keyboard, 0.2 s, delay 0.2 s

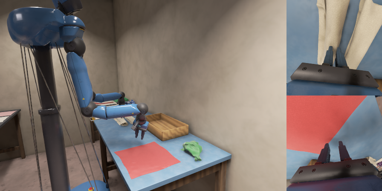R -43 457 1027, -12 94 32, -94 -22 28, 30. L -232 487 1591, 0 100 0, 91 0 41, 14. Base. Camera 541, -1 17 99, 100 4 0

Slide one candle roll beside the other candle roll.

L> a5 r1 s1
